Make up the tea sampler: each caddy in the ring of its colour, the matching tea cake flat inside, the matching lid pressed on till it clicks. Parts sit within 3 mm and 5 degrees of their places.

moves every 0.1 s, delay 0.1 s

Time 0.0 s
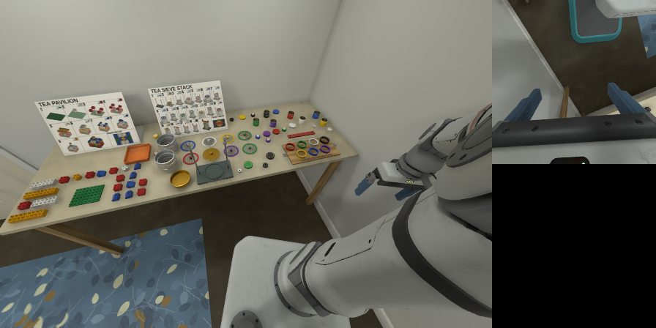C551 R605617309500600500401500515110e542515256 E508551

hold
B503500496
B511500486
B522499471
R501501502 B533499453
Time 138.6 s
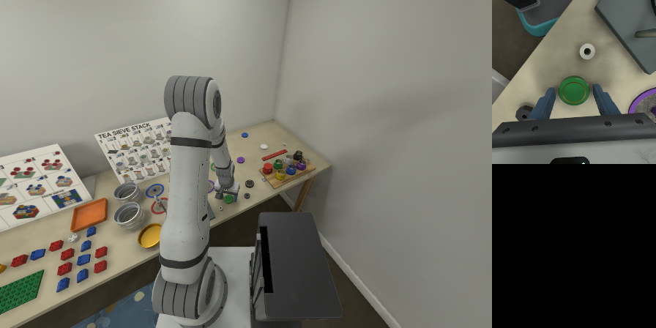C546 R479685363500600500402500521062e475540328 E410546

R500500500
hold
hold
hold
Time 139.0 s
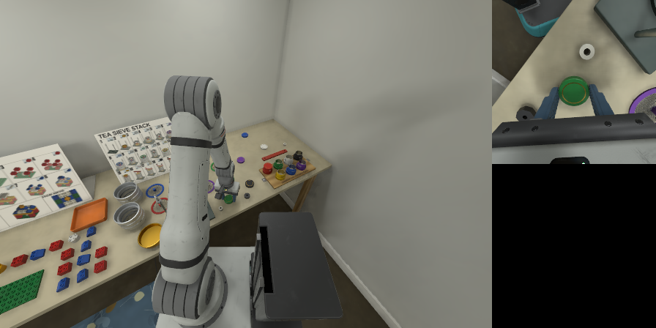C546 R479685363500600500402500522049e475540328 E410546

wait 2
R500488500
R501476501
R507463506
R516460512
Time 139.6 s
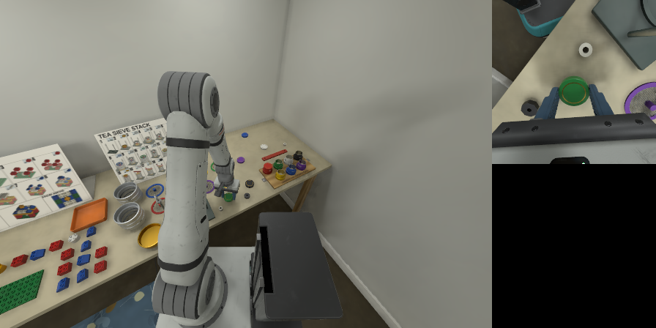C546 R479679363500600500402500522048e474537325 E410546

R527465522
R535475529
R541486534
R543491535
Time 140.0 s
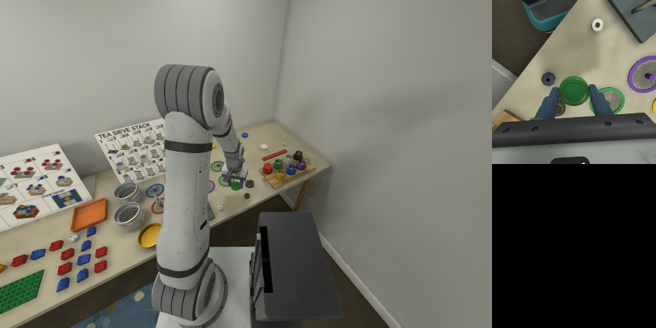C546 R491666372499600500402499522048e478533318 E410546

R544495534
R543497534
R543499535
R543500535
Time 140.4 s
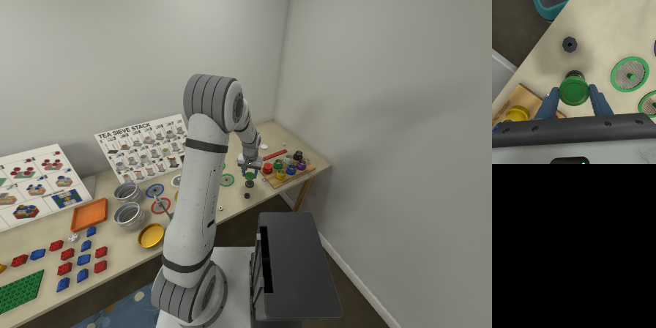C546 R508664386499600500402500522048e486538324 E410546

R544500535
R544500535
R543500535
R543501535501499499500
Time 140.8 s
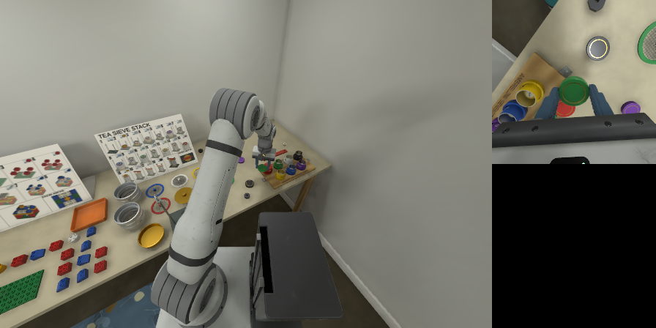C546 R526664400499600499402500522048e495548331 E410546

R543501535
R543500534
R540500532
R535500527
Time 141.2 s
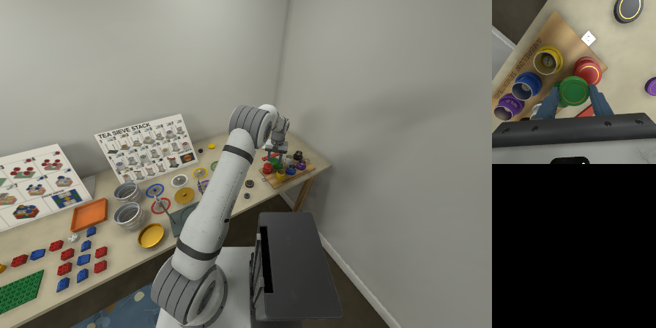C546 R543664414500600500402500521048e504561339 E410546

R521500517
R508500507
R500499501
hold
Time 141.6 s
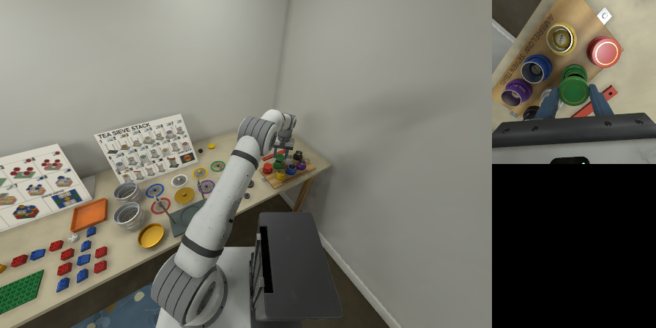C546 R550664420500600500402500521048e509572343 E410546

hold
R499511500
R498522501
R499525501
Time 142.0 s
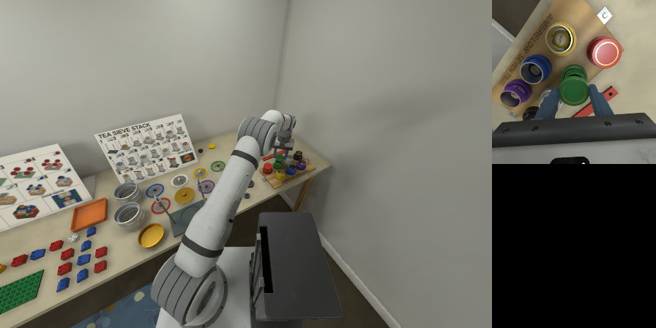C546 R550666420500600500402500521048e509572344 E410546

R500517500
R500511499
R500510499
R500507500
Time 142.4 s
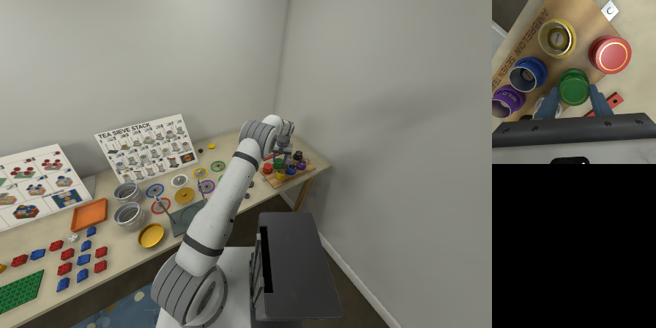C546 R550673420500600500402500521048e510576345 E410546

hold
R500503500
R500500500500501500514
hold
R500500500500500500500
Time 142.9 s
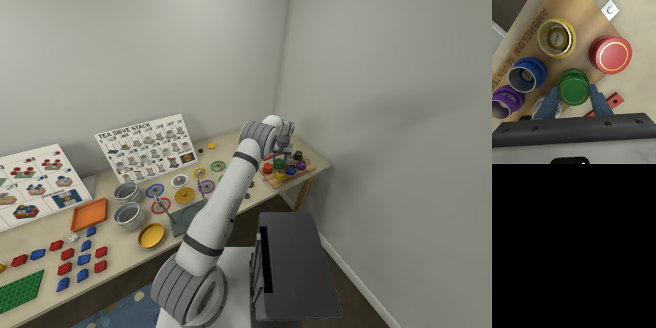C546 R550673420500600500402500521049e510576345 E410546

hold
hold
hold
R499490500
R497482497
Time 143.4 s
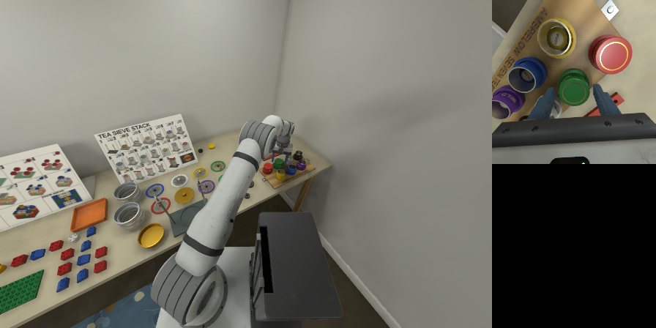C546 R550673420500600500402500521062e510576345 E410546

R482483486
R464494474
R452499466
R451500465
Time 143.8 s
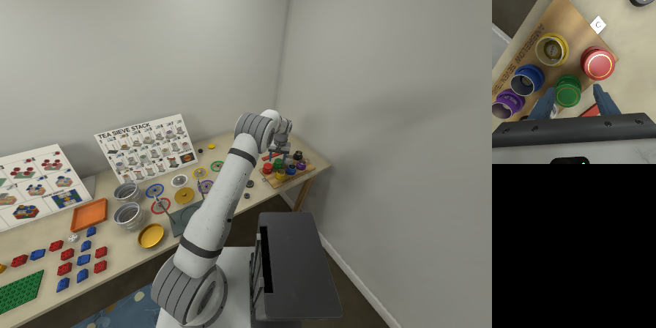C546 R543669415500600500402500521062e506566342 E410546

R452499465
R452500465
R452503465
R454509466
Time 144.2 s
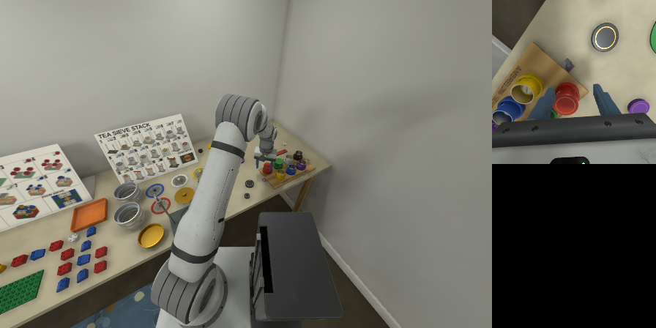C546 R524669401501600501402500521062e496551334 E410546

R460518471
R469524477
R482519487
hold
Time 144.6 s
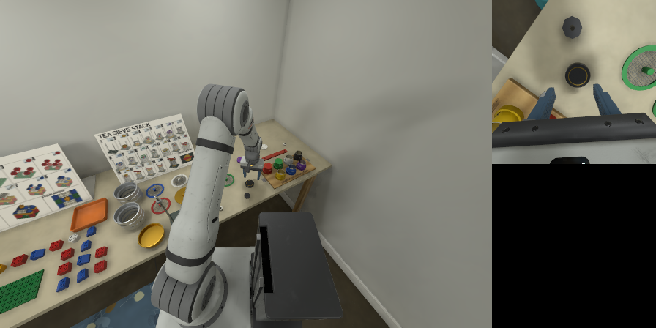C546 R508675389500600501402500521062e489546332 E410546

hold
hold
R500500500
R500502500
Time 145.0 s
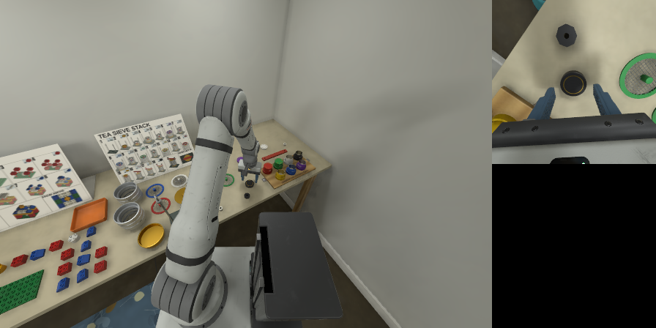C546 R506677388500600500402500521062e488546332 E410546

R500511500
R501520500
R501520499
R500513500
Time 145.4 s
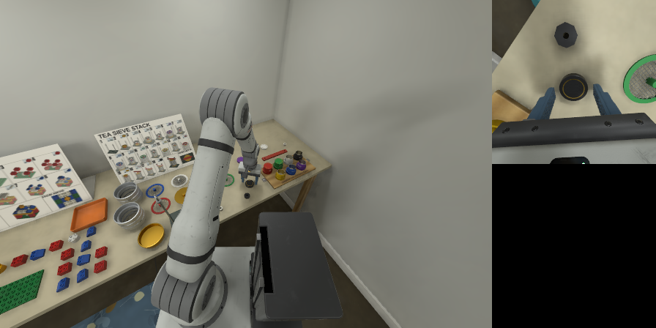C546 R506682388500600500402500521062e489549334 E410546

R499506499
hold
hold
R500499500500500500476
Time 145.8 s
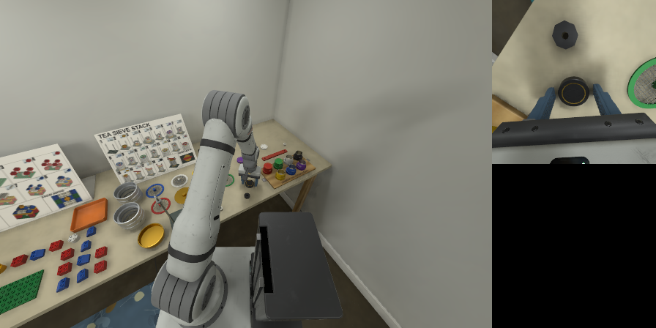C546 R506685388500600500402500521062e490551336 E410546

hold
hold
hold
hold
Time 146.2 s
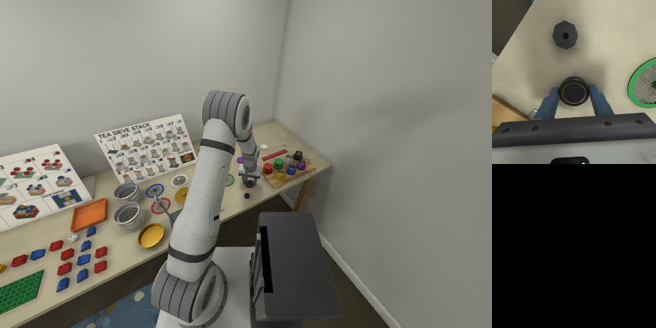C546 R506685388500600500402500521049e490551336 E410546

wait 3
R500482500
R500464501
R500453500
R500457500
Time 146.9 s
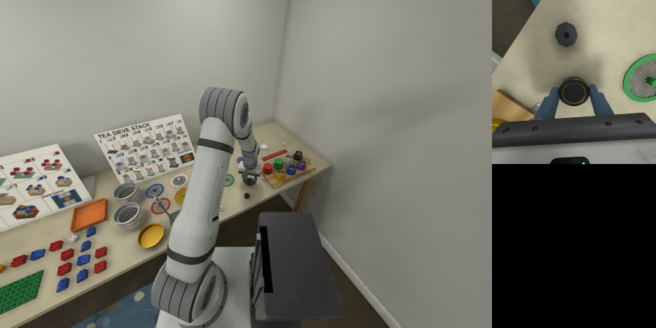C546 R506678388500600501402500521049e488547332 E410546

R500472500
hold
hold
hold
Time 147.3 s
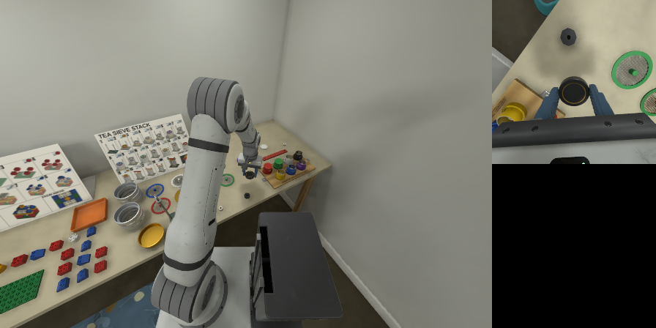C546 R506666388500600500402500521049e487541326 E410546

hold
B499500500
B495500504
B488500509
B481500516
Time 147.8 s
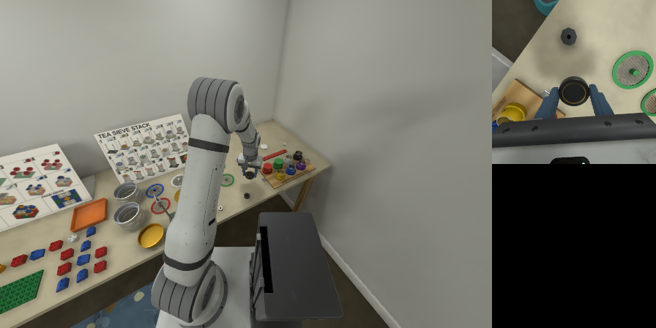C546 R506666388500600500402500521049e487541326 E410546

B476500524
R499500501 B470499534
B464498542
B458497547
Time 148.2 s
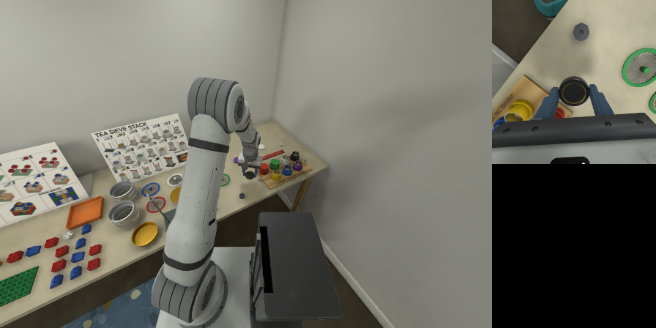C546 R506666388500600500402500521049e487541327 E410546

B454496551
B449495554
R500500500 B446493556
B445493556
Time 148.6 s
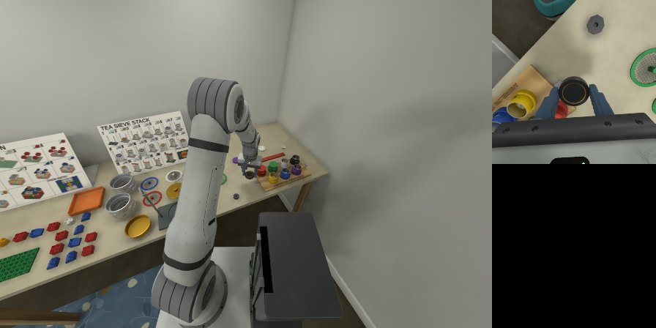C546 R506666388500600500402500521049e487541327 E410546

B444491553
B443490547
B443489543
B445489540
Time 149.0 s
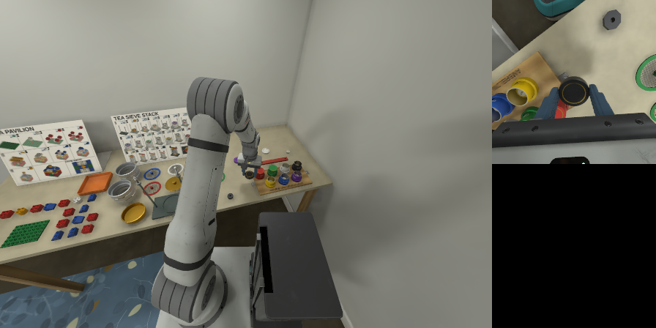C546 R506666388500600500402500521049e486541326 E410546

B447488536
B450487533
R500500500 B455487529
B459486526
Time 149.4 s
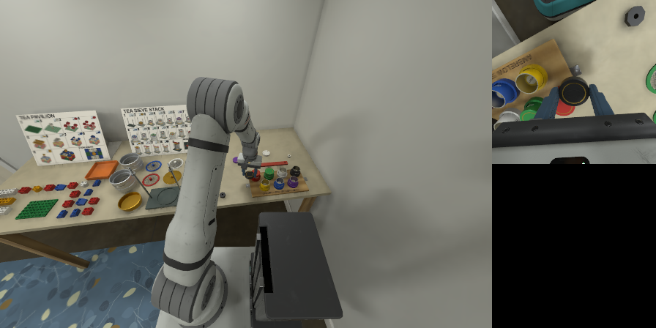C546 R506666388500600500402500521049e486541326 E410546

B464485522
B469484518
R501500500 B474483513
B480483507
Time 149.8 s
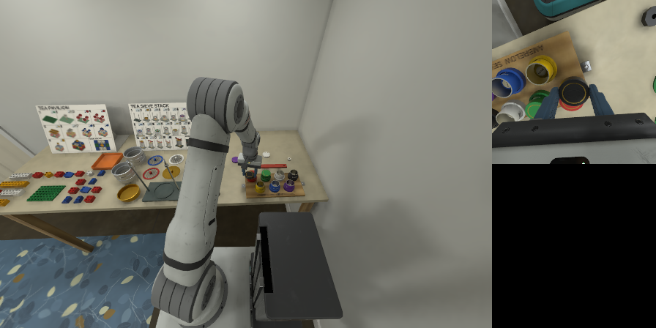C546 R506666388500600500402500521049e486541326 E410546

B487482500
B494481493
B499481489
B502481485
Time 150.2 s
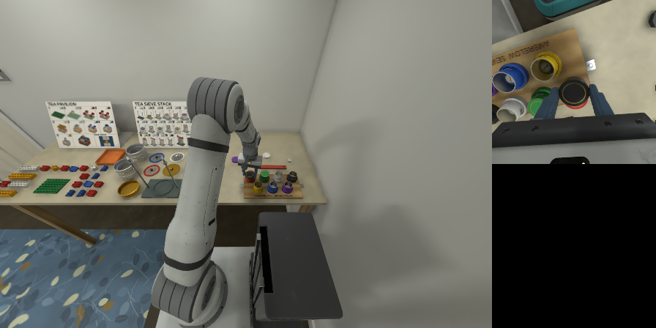C546 R506666388500600500402500521049e486541327 E410546

B504481481
B506482477
B508482471
R500500500 B509483465
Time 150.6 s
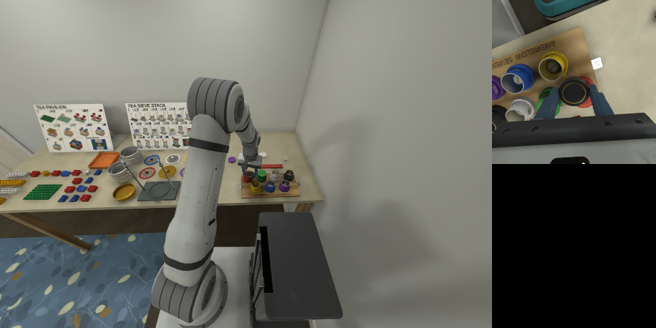C546 R506666388500600500402500521049e486541327 E410546

B511483459
R501500500 B513484453
B515485447
R500500500 B515487444
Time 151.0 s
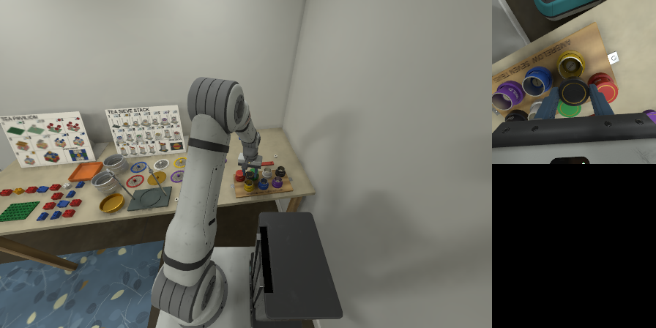C546 R506666388500600500402500521049e486541327 E410546

B517488435
B519488425
B521489421
R499500500 B520492420
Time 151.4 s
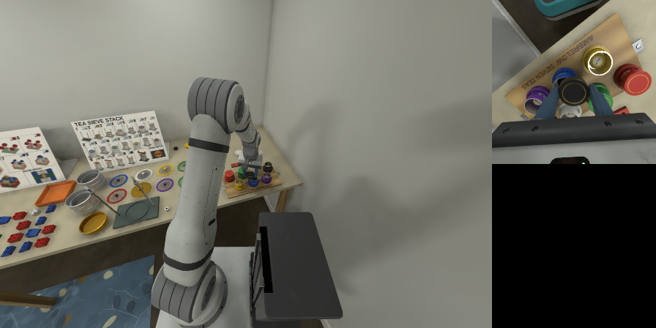C546 R506666388500600500402500521049e486541327 E410546

B521493413
R501500500 B522493405
B522495399
B522497395
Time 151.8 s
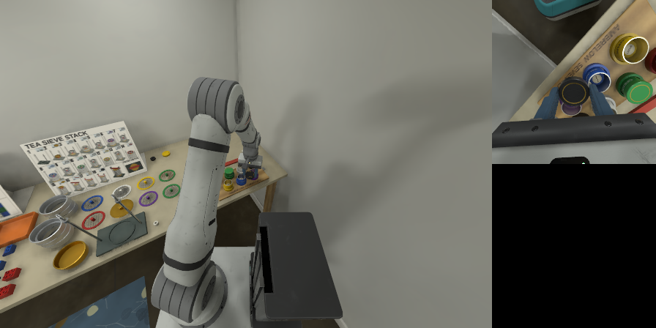C546 R507666388500600500402500521049e487541326 E410546

R502499498500501500500 B524497389
R499501501 B524499385
B522503387
B522502377
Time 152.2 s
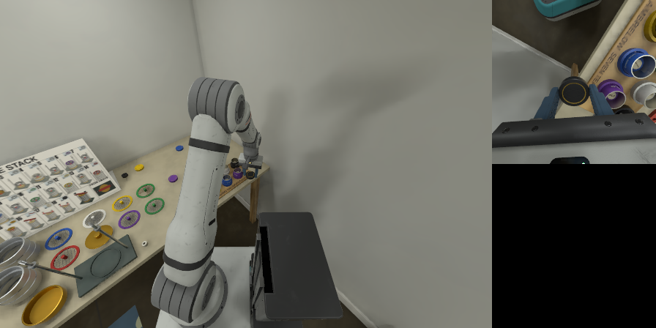C546 R507667387500600500402500522049e488541325 E410546

B523502371
B520506375
R503498497 B520506370
B521504364
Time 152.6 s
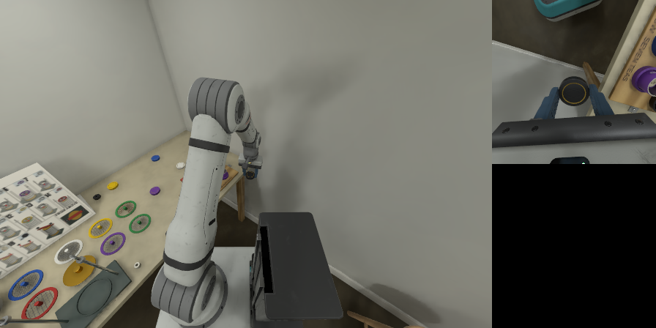C546 R507666388500600500403500522049e487541327 E410546

B518508368
B518508371
B522505377
B520510387
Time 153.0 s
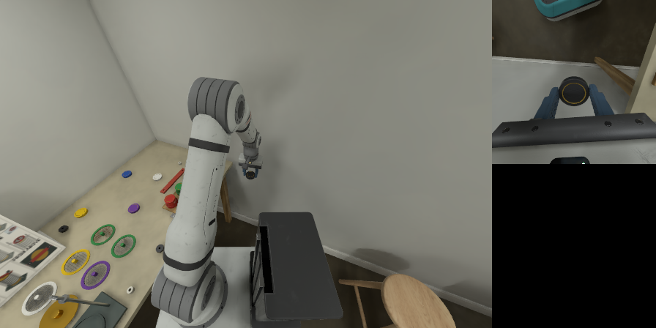C546 R506665388500600501402500522049e485541328 E409546

B519512393
B520511393
R496502503 B517514401
B515516411
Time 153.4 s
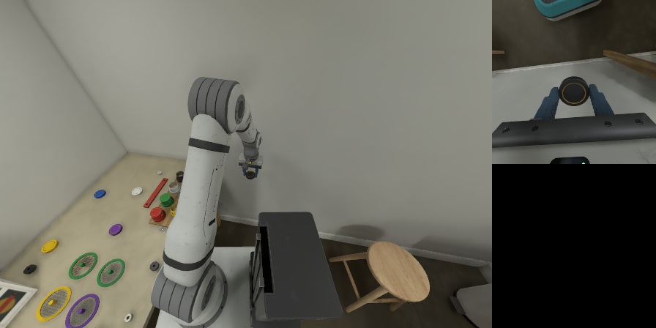C546 R507666387500600500402500522049e488541326 E410546

R501499498 B515515418
B512516427
R499500500 B508518438
B507518449
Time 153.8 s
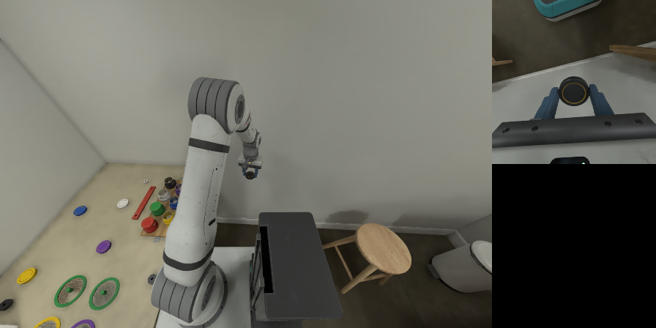C546 R507667387500600500402501522049e488541326 E410546

R498501501500499500500 B505518462
hold
R500499499
hold
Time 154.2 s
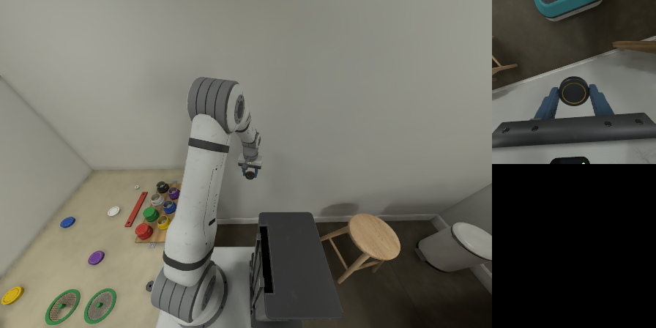C546 R507666388500600500402500521049e487541327 E410546

R498500501
hold
hold
hold
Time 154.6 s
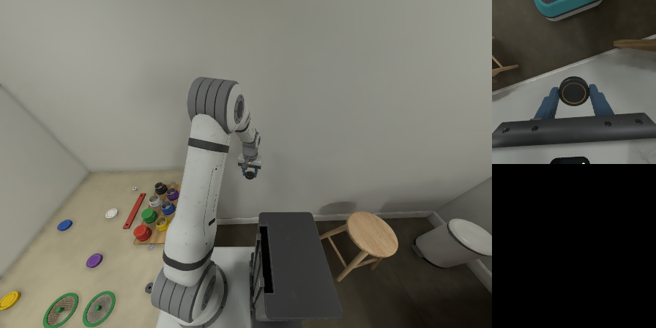C546 R506666388500600500402500521049e486541327 E410546

hold
hold
hold
B500500500 E502500
E517500
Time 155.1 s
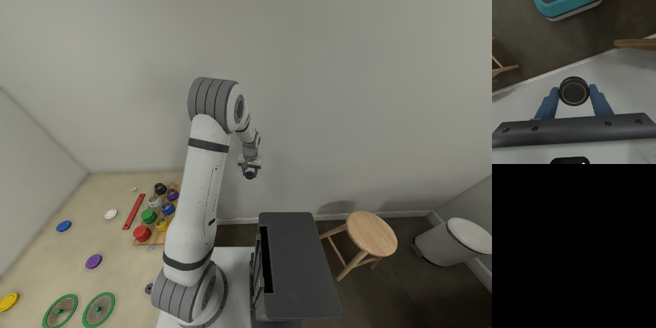C546 R506666388500600500402500521049e486541326 E410546

E545502
E580503
E614505
E637506
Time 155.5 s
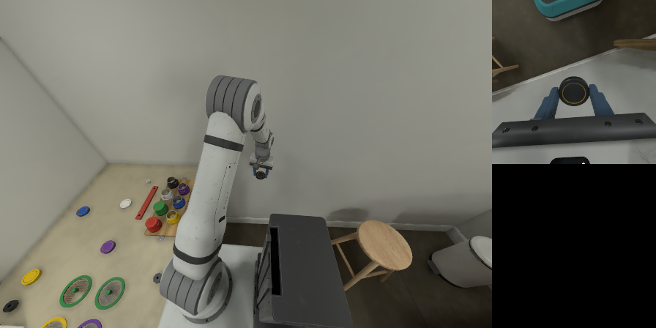C546 R527666386500600500406500534049e500541328 E417546

E647507
E642506
E622505
E589504
